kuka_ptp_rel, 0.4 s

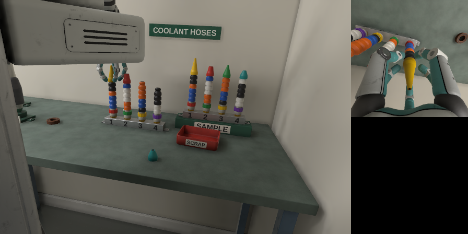R joints -52 38 107 0 35 -31, 375 408 1075, 0 0 -100, 12 99 0, 45, tips 0 -30 146, 29 -9 146, 18 25 146, -18 25 146, -30 -10 146. Torso joints 911. Base. Camera -85 -428 1231, 68 65 -33, 70 -71 6

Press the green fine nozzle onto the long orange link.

PTP_REL {A1 0.61, A2 -5.51, A3 0.23, A4 0.01, A5 5.26, A6 -0.62}
GRIP(50.6)
SET_thumb({thumb_x 0.0, thumb_y -3.0, thumb_z 0.0})
SET_index({index_x 3.2, index_y -1.0, index_z 0.0})
SET_middle({middle_x 2.0, middle_y 1.7, middle_z 0.6})
SET_ring({ring_x -2.2, ring_y 2.0, ring_z 0.0})
SET_little({little_x -2.3, little_y -1.3, little_z 0.7})
